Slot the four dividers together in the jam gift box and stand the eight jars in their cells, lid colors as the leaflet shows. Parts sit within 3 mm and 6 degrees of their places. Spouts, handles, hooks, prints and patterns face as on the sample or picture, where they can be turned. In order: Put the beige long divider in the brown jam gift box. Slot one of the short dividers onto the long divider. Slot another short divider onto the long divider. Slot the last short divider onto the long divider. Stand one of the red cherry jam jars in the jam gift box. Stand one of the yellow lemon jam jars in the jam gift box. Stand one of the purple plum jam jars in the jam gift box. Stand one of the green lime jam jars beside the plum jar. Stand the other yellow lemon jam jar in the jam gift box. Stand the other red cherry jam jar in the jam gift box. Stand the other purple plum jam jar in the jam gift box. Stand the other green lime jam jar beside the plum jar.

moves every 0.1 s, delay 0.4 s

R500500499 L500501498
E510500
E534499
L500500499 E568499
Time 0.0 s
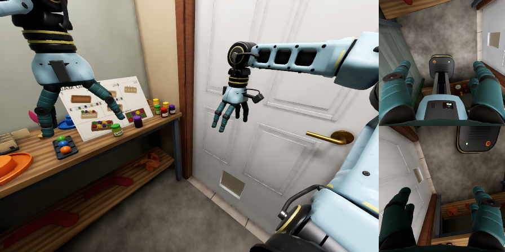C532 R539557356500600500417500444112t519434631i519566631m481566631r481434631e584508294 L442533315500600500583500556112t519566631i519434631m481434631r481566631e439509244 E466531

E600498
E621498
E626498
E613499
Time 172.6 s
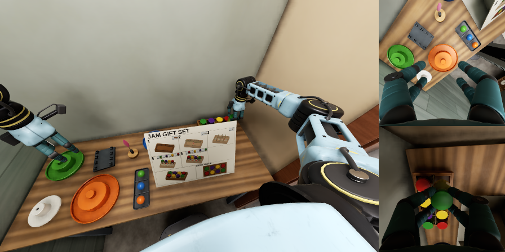C551 R568639385500600500518500402020t519482631i519518631m481519631r481481630e590568314 L398591302500600500585500448059t518538631i519462631m481462631r481538631e378549228 E478550

R500519498t499511496i501482493m501482493r501518493
R500521499
R501523499
R501521499i501482493m501482493r501517493
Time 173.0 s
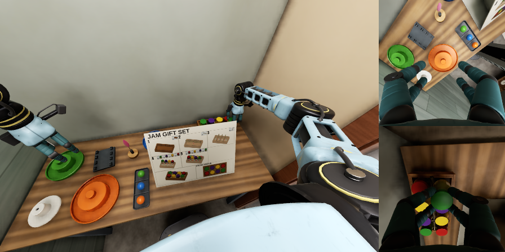C551 R568646385499600499518499402020t519482631i519518631m481519631r481481630e588571314 L398591302500600500586500448059t518538631i519462631m481462631r481538631e378549228 E478550

R500516498i501482493m501482493r501517493
R500510498i501482493m501482493r501517493
Ri501482493m501482493r501518493
R500502499i501482493m501482493r501517493
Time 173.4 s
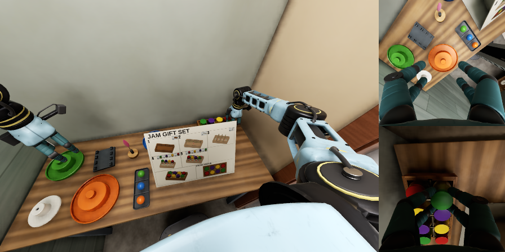C551 R568653385499600499518499402020t519482631i519518631m481519631r481481630e585574315 L398591302500600500586500448059t518538631i519462631m481462631r481538631e378549228 E478550

Ri501482493m501482493r501517493
Ri501482493m501482493r501517493
Ri501482493m501482493r501517493
Rt500506498i501491497m501491497r501509497
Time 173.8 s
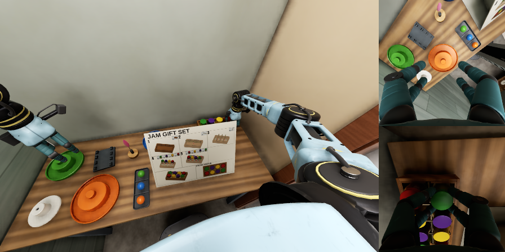C551 R568656385499600499518499402020t519482630i519518631m481519631r481482630e584575315 L398591302500600500586500448059t518538631i519462631m481462631r481538631e378549229 E478550

Rt500499500i500499500m500499500r500499500
Rt500498500i500502500m500502500r500498500
Rt500496500i500504500m500504500r500496500
Rt500496500i500504500m500504500r500496500
hold
Rr500499500
Rt500499500i500501500r500499500
R500499499t500499500i500501500m500501500
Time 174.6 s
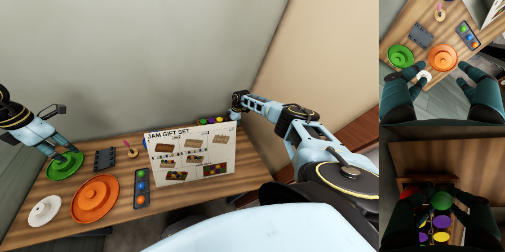C551 R568657385500600499518499402026t519479631i519522631m481522631r481479630e584575315 L398591302500600500586500448059t518538631i519462631m481462631r481538631e378549229 E478550

R500499499t500499500i500501500
R500495499i500501500r500499500
R501491499t500499500
R500482499t500488500i500512500m500512500r500487500
R500474499t500476500i500524500m500524500r500476500
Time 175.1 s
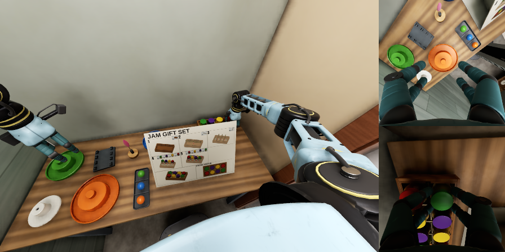C551 R568657385500600499518499402032t519476631i519524631m481524631r481476631e584575315 L398590302500600500586500448059t518538631i519462631m481462631r481538631e378549228 E478550

R500462499t500474500i500527500m500527500r500473500
R500451499
R501444499
R501440499r500496500
